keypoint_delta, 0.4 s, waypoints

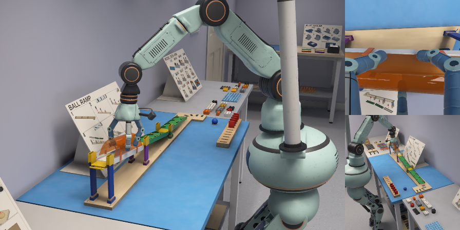R -154 533 1349, -6 99 -9, -75 -10 -65, 65, tips 0 -38 146, 32 17 145, -40 22 147. Base. Camera 679, 0 30 95, 100 -2 0

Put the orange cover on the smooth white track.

R500502500505501504495499496t500496500i504502501m496503500 B500500500
